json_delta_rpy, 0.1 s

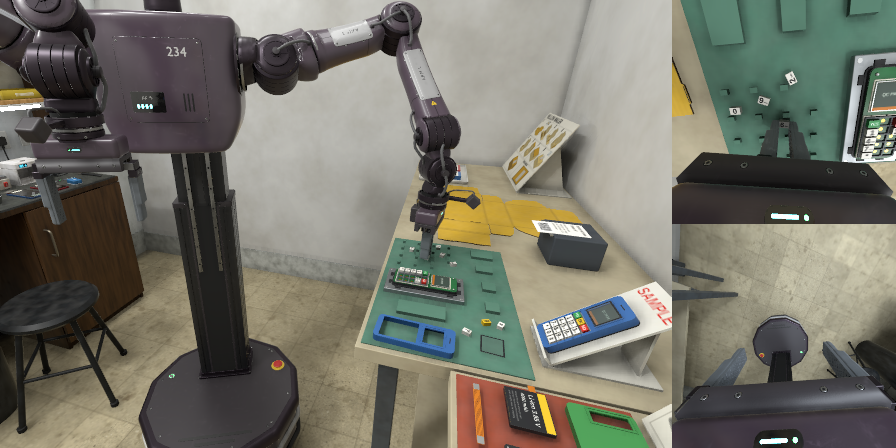R 370 -61 1058, 0 0 -100, 0 -100 0, 110. L 223 567 871, 0 0 -100, 82 -58 0, 13. Base. Camera 947 222 1276, -90 15 -40, 16 99 2

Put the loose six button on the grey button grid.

{"left": {"position": {"x": -0.1, "y": 0.3, "z": 2.5}, "grip": 0.09}}
